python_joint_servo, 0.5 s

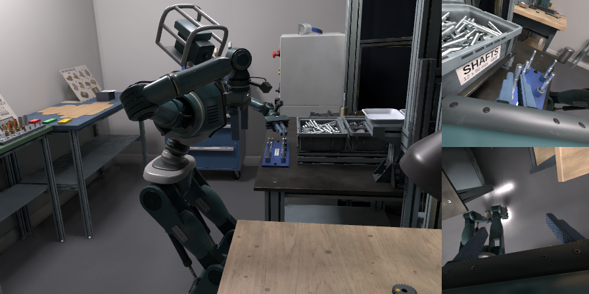R joints -1 108 31 116 -60 107 -144, 309 -368 1098, 0 0 -100, 0 -100 0, 110. L joints 105 107 -129 116 -21 46 -100, 350 310 903, 45 -84 -31, -88 -47 2, 11. Torso joints 331. Base. Camera 575 -1472 1410, -27 91 -30, 96 27 -4
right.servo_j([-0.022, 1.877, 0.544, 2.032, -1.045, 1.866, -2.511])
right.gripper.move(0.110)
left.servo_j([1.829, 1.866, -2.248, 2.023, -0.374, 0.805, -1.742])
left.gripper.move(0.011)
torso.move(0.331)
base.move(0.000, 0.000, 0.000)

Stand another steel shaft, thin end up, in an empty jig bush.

left.servo_j([1.849, 1.858, -2.299, 2.011, -0.338, 0.796, -1.811])
left.gripper.move(0.000)
